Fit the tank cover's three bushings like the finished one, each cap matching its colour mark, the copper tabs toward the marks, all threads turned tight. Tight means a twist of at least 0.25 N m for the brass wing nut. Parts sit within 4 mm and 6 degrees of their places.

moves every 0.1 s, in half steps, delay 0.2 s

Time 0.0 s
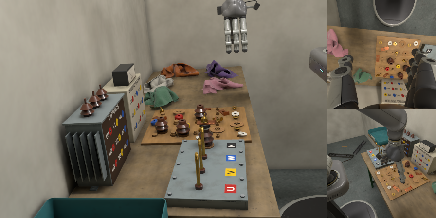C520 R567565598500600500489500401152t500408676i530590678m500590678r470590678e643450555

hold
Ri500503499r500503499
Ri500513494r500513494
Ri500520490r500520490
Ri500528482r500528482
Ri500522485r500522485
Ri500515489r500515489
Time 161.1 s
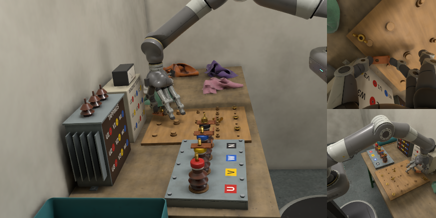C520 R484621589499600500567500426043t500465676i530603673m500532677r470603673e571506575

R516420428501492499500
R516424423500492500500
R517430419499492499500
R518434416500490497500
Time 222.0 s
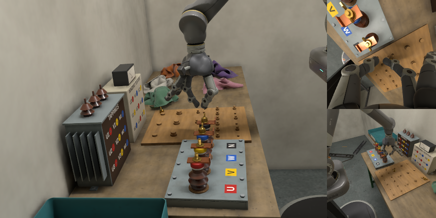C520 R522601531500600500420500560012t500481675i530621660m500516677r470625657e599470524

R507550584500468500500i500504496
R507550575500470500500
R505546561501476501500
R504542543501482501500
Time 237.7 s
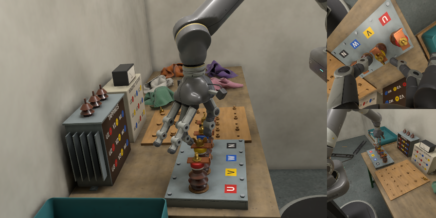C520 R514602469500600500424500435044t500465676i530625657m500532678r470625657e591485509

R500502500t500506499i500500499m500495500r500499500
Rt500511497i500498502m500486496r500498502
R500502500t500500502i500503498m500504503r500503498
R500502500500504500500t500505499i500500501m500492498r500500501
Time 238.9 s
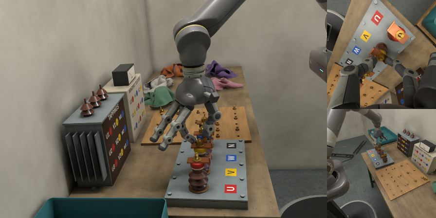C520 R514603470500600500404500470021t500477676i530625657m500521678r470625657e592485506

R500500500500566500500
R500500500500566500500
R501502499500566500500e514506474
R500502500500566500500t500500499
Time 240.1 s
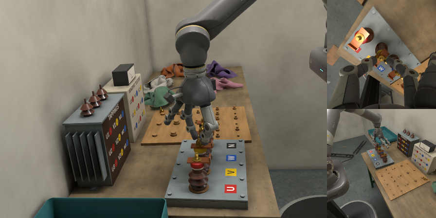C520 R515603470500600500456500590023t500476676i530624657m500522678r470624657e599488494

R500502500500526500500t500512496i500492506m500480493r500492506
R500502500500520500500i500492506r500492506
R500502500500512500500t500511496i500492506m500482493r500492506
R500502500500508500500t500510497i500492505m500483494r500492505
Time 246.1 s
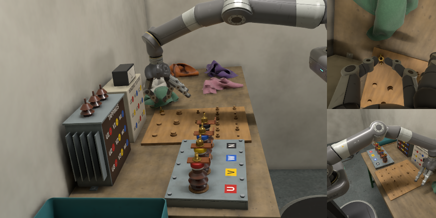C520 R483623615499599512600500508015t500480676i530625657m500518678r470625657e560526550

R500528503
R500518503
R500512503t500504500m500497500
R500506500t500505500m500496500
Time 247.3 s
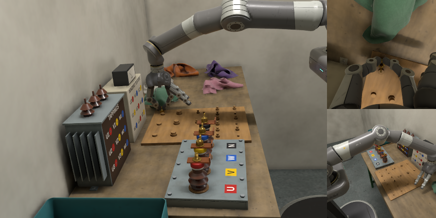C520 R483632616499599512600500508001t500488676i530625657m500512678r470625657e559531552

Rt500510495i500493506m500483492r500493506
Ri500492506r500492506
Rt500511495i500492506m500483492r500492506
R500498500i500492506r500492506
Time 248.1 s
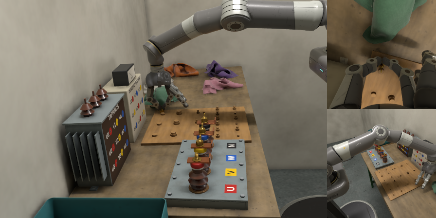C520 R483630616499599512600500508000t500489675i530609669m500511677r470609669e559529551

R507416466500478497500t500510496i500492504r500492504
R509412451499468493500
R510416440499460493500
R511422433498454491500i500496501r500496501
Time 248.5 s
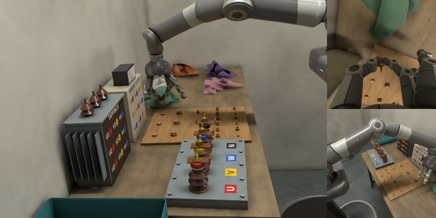C520 R484614610499599512598499522000t500489675i530599674m500511677r470599674e563515545

R513424428498450491500e529442460
R513426426496450493500
R515436421498446491500
R515446416498442491500
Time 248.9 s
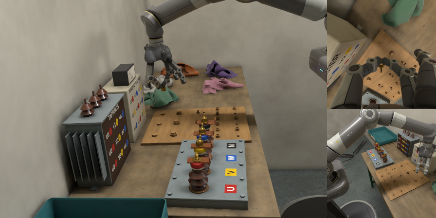C520 R487596595500599510583495555000t500489675i530595676m500511677r470594676e570501536

R516466411496440490500
R515486410495438491500
R515496410496438493500
R516498411496440493500
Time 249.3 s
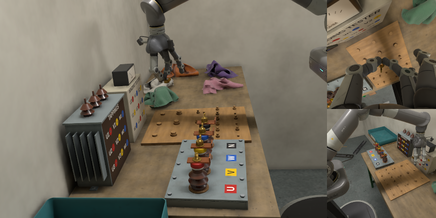C520 R491586576501600508550492586000t500489675i530594676m500511677r470594676e577491530

R515498410496440493500
R515500410495440494500
R516500411495440494500
R516498411495438494500
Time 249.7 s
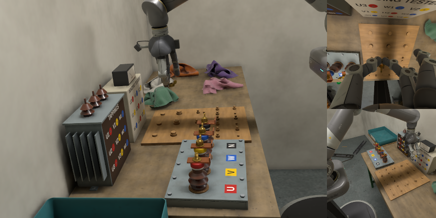C520 R494586555502600507504493600000t500489675i530594676m500511677r470594676e583485525

R516500411495438494500
R515500410493440495500
R515500410493440495500
R515500413493440495500
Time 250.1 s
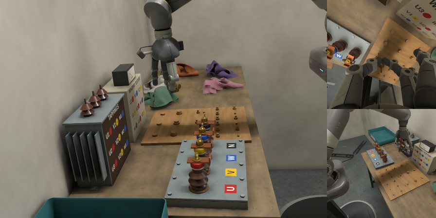C520 R498586535504600504457498590000t500489675i530594676m500511677r470594676e587481522

R515500410494440497500
R515500410494440497500
R516498411492440497500
R515500413492440497500
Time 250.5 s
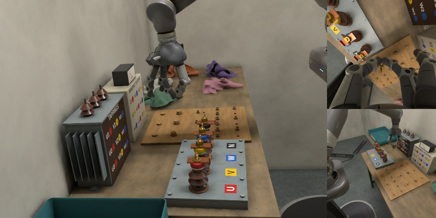C520 R502586515505600502420503561000t500489675i530594676m500511677r470594676e590480519

R515500413493440498500
R515500410493438498500
R516500409493438498500
R516500411492440500500e500512476
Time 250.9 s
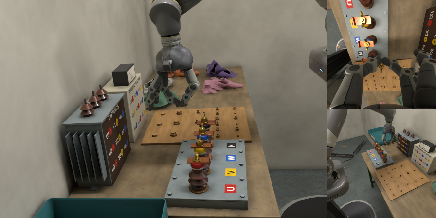C520 R505586495507600500402507517000t500489675i530594676m500511677r470594676e590481516

R516498411492440500500e500514476
R516500411492440500500
R515502413492440500500
R515502413493440501500
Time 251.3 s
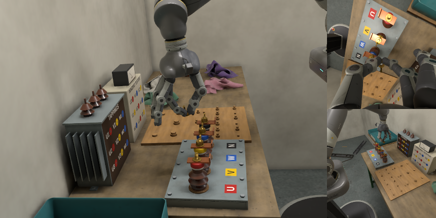C520 R509586475508600498405507469000t500489675i530594676m500511677r470594676e589485511

R516510417493444501500
R514518424492448500500
R508526441493458501500
R506530456494470503500
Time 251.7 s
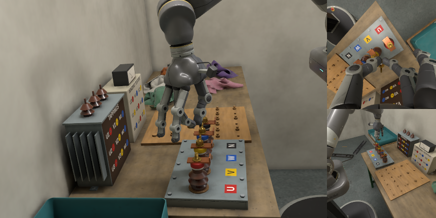C520 R513588456510599496428504430000t500489675i530594676m500511677r470594676e587491506

R507530475496484501500
R503526489497492500500
R500516497
R500508500
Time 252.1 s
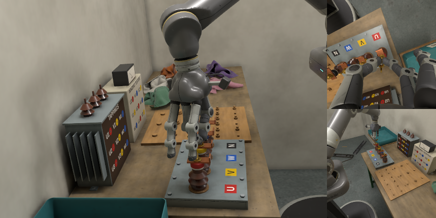C520 R514594447510599495444501417000t500489675i530594676m500511677r470594676e585496503

R500502500
hold
hold
hold
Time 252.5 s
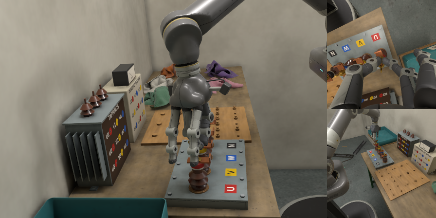C520 R514596447510599494445501417000t500489675i530594676m500511677r470594676e585497503

R501502501500498503500
R503506503498498507500
R503510503498498504500
R501514501
R500522500
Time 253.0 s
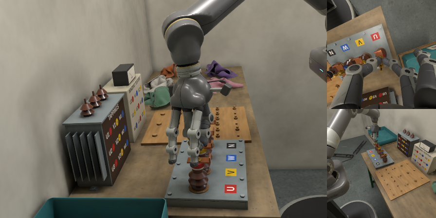C520 R514597447507600494445499416000t500489675i530594676m500511677r470594676e585495504

R500524500
R501518501
R500510500
hold
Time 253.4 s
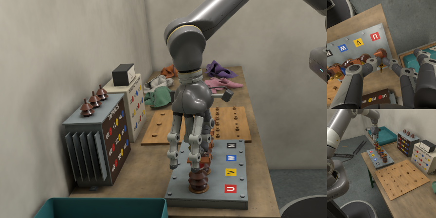C520 R514602447508600494446499416000t500489675i530594676m500511677r470594676e584497503

R500500500
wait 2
Rt500505498m500492497
R500498500t500499500m500499500
Rt500498500m500501500
R500496500t500500499
R500490500t500499500m500501500
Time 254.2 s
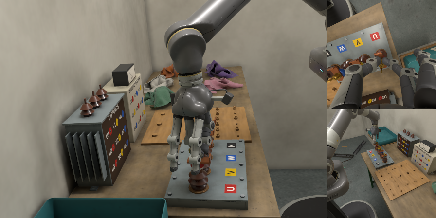C520 R514602447508600494446499416001t500487676i530594676m500512678r470594676e584497503

R500484500500504500500t500497500i500502499m500502500r500502499
R497482506503526500500t500486500i500514493m500512500r500513493
R495484510506550500500t500479500i500520489m500520500r500522488
R495490513507568499500t500481500i500517490m500518500
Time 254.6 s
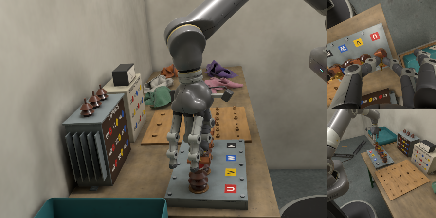C520 R514599448507600494439500421008t500483676i530598674m500515678r470597674e585495503

R494492514508578500500i500517488r500513492
R492494515507584502500i500511492m500505500r500511492
R492496515507586502500i500508494
R491498517507586502500i500505496r500506495
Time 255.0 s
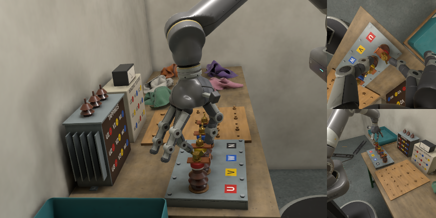C520 R512598451504600496405503468044t500465676i530620661m500533678r470618662e589493500

R492502515506584503500
R494508514503574503500r500501499
R494512511503562503500
R497518508504542502500
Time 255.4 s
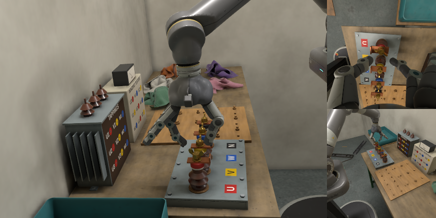C520 R510598454501600499405501531045t500465676i530625657m500533678r470623658e592493497

R497518500501524501500r500502498
R491510478500512500500
R482502460
R465500462
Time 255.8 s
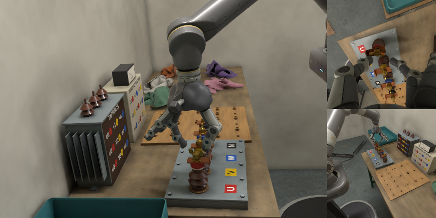C520 R509601453500600500415500552045t500465676i530625657m500533678r470623659e592497494

R453500478
R449500509
R456502535
R477500551
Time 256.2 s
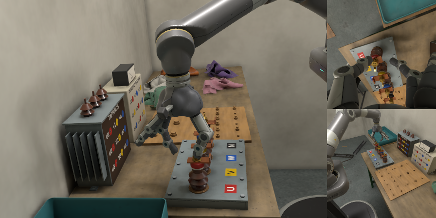C520 R500601448501600500415500552047t500462676i530625657m500533678r470623659e585508493

R501500557
R526500546t500503499e528446507
R546500529t500503499
R554500499t500501500
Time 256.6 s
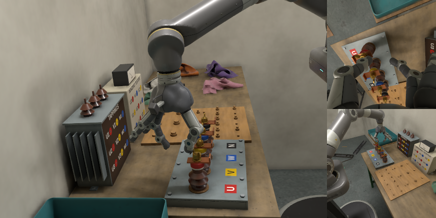C520 R499602458500600500415500552045t500465676i530625657m500533678r470623659e586502496

R549500477
R530502459
R508500447t500496501
R481502453t500495501
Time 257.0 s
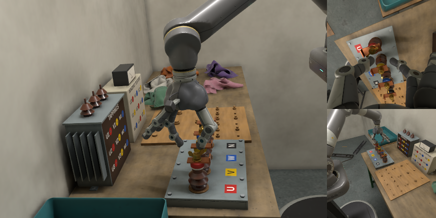C520 R509602455500600500415500552041t500469675i530625657m500533678r470623659e592496494

R459502464t500495501
R447502492t500496501
R448502521
R467500544
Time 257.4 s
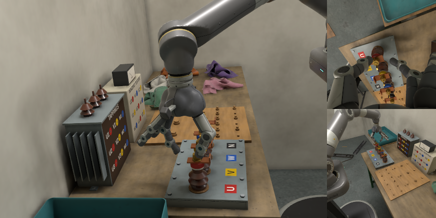C520 R502602448501600501415500552048t500462676i530625657m500533678r470623659e586508492

R488500555t500503500
R514500550t500504500
R539500545t500503500
R552498518
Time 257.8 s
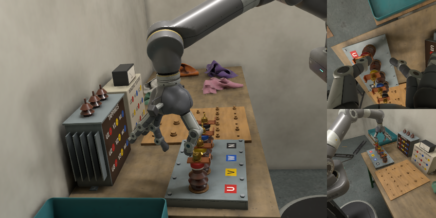C520 R498602457500600500415500552047t500463676i530625657m500533678r470623659e585504496

R554500488
R541500462t500499500
R520500448t500498500
R494502446t500497500
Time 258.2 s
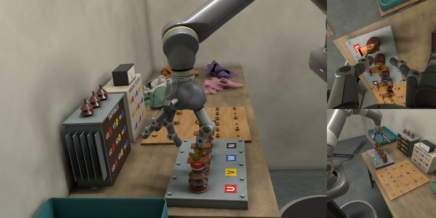C520 R508602457500600500415500552043t500467676i530625657m500533678r470623659e592496495

R469502455
R454502480t500497500
R447502505
R456500532499498501500
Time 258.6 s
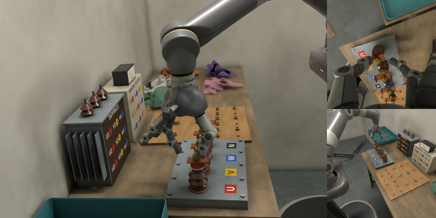C520 R503602448501600501414500552047t500463676i530625657m500533678r470623659e587506492

R474500548499496501500
R499498550499484501500t500503499
R522500545501472501500t500504499
R540498520501468501500
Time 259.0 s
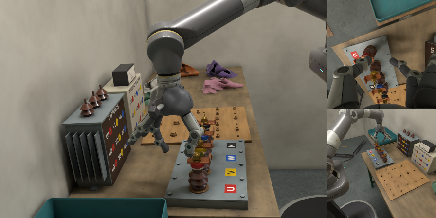C520 R498602455500600500412500547048t500462676i530625657m500533678r470623659e584506496

R551498494500466500500t500501500
R547500465501464499500t500499501
R530500447501466499500t500497501
R504500436500466500500
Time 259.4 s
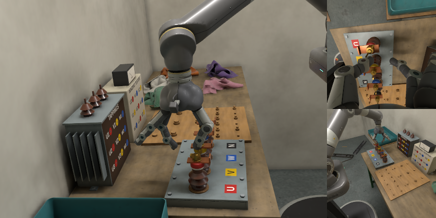C520 R506602456500600500403500523042t500468675i530625657m500533678r470623659e589497496

R481502438500466500500t500496501
R462502456500468500500t500496501
R451502477500470500500t500498501
R463502493499482499500
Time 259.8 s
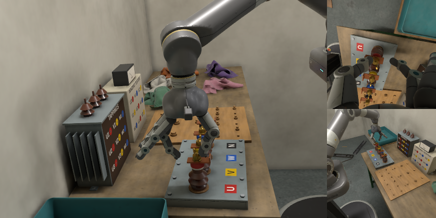C520 R504602443500600501400500497048t500462676i530625657m500533678r470623659e585508493

R484500501499494501500t500502500
Rt500503500
Rt500504499
Rt500504499
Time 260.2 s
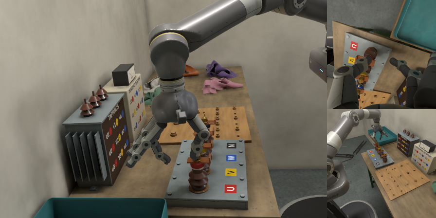C520 R499602442500600500401500489049t500461677i530625657m500533678r470623659e582514493

Rt500504499
R493500510500492500500t500504499
R479500525500478500500
R480500540500470500500t500504499
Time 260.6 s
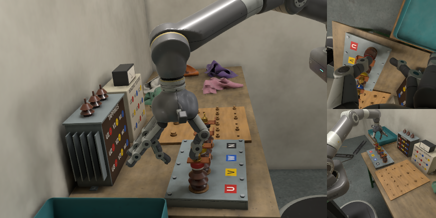C520 R499602443500600500401500487047t500463676i530625657m500533678r470623659e582514493

R500500547500468500500
R528500537500466500500t500502500
R552498518500466500500
R557500491501466499500t500497501
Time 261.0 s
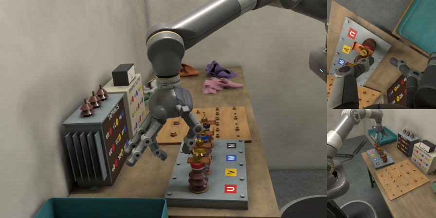C520 R499602451500600500407499463041t500469675i530625657m500533678r470623659e582507498

R549500468501466499500t500495501
R534502463501476499500t500494501
R518502478500490500500t500493501
Rt500494501
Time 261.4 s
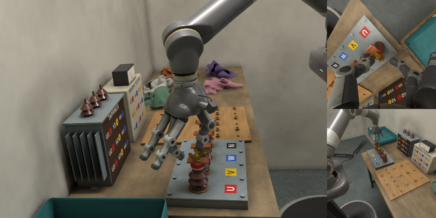C520 R508602447500600500418500442042t500468675i530625657m500533678r470623659e587500497

Rt500496501
Rt500498501
R500498503500500500500t500501500
R504498510500498500500
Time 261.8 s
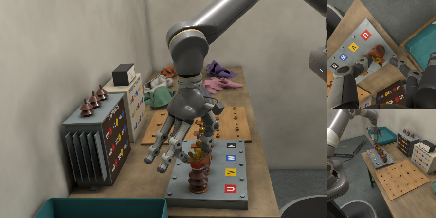C520 R509602446500600500419500442048t500462676i530625657m500533678r470623659e587499497

R505498514500496500500
R502498514500496500500t500502500
R501500510500496500500t500509500m500492500r500502498
R503500506500496500500t500513500m500488500
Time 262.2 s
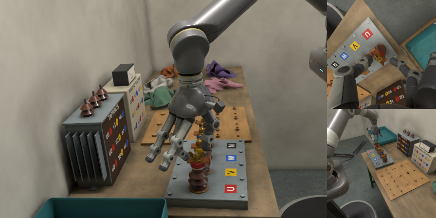C520 R510602448499600500420500440047t500463676i530625657m500533678r470623659e588497498

R503500503t500505500m500496500
R501502501t500509497i500497502m500488496r500501499
Rt500504500i500500499m500497500r500503497
Rt500510497i500498502m500487496r500501499
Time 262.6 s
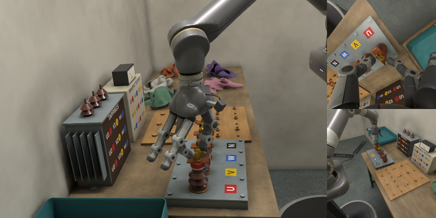C520 R510602449499600500421499438028t500473676i530624658m500524677r470622660e588496499

R500502500t500519493i500496504m500474489r500499501
R500502500500504500500t500503500i500501500m500497500r500503497
R499502501500514500500t500495503i500502498m500510505r500505496
R501500501500526500500t500490505m500516507
